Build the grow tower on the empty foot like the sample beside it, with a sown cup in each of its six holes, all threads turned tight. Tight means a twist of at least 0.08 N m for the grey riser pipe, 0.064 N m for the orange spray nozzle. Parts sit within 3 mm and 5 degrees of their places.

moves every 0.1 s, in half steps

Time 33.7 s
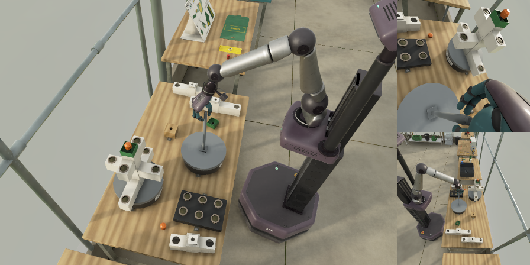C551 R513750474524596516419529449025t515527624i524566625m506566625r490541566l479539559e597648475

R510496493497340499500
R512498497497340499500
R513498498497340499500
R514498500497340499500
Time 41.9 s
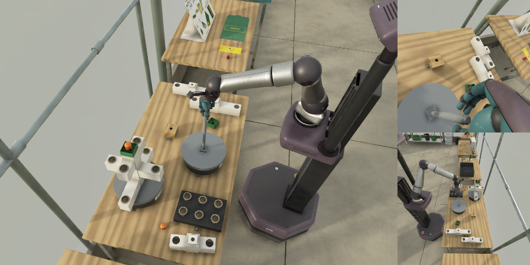C551 R513750475511596474464529589024t515527624i524566625m506566625r490540564l479539558e597656442

R492498496501342502500r500500502l500500501
R494498492501344502500l500500501
R496496491499346503500
R499496491499348503500e501480603
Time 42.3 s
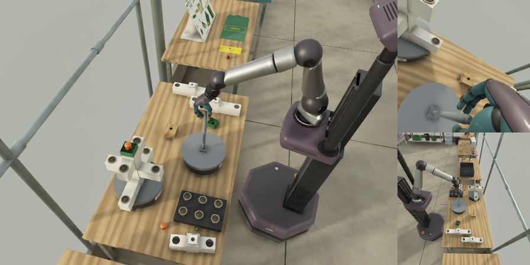C551 R513751474527596490410529533024t515527624i524566625m506566625r490540566l479539560e600649458

R499494491499348503500
R503496491499346503500
R503496491499344503500
R508498490497342502500
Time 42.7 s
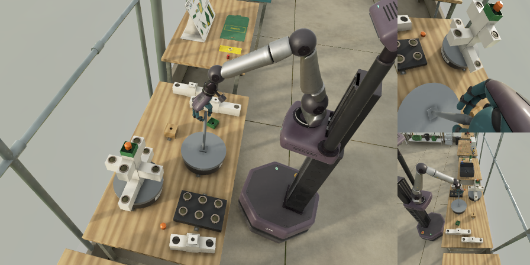C551 R513750474526596513414529458024t515527624i524566625m506566625r490540566l479539560e598648472

R509496492497342502500
R510496493496340501500e455528559
R512498497497340499500
R513498498497340499500
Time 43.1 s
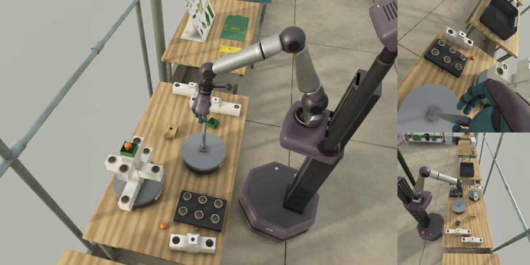C551 R513750473507596528475528407024t515527624i524566625m506566625r490540566l479539560e592651482

R514500500498340501500
R515498504498342501500
R513498506498342501500
R513498508499342498500t500500501
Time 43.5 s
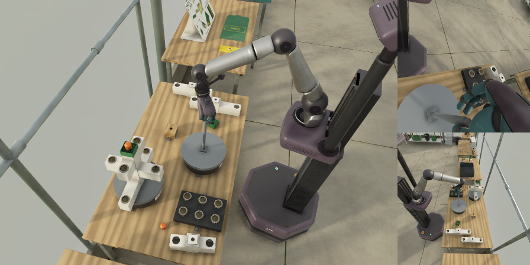C551 R514750473484596523553528420025t515527624i524566625m506566625r490540566l479539560e586656487

R511498509499342498500e469524497
R508498509502360499500
R506498508502384499500
R503498505502422499500
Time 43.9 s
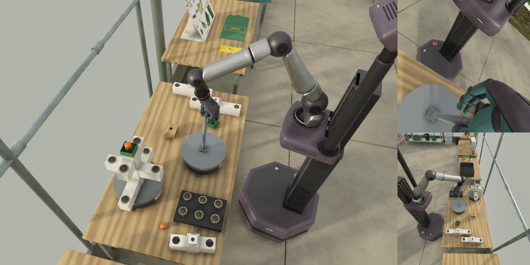C551 R515750474473596507593528475025t515526625i524566625m506566625r490540566l479539560e582659487

hold
Rt499501499
hold
hold
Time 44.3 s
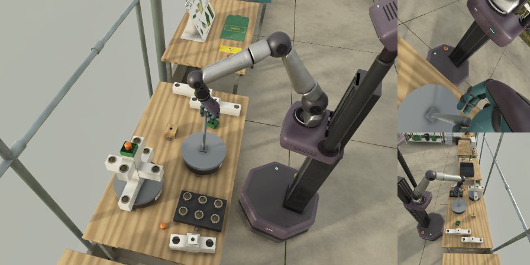C551 R515750474473596504595528487025t515527624i524566625m506566625r490540566l479539560e582659486

hold
Rt500503500i500497500m500496500
Rt500504500i500496500m500495500
Rt500499500i500496500m500495500
Ri500496500m500495500
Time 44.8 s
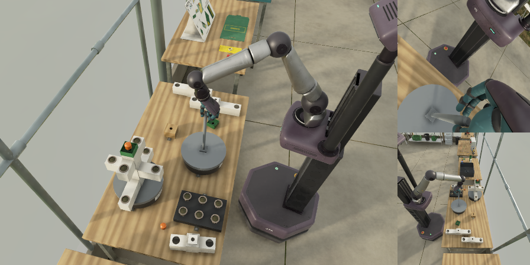C551 R515750474473596504595528487020t515527624i524562625m506561625r490540566l479539560e582659486

Ri500496500m500495500
Ri500496500m500494500
Ri500496500m500494500
Ri500496500m500494500
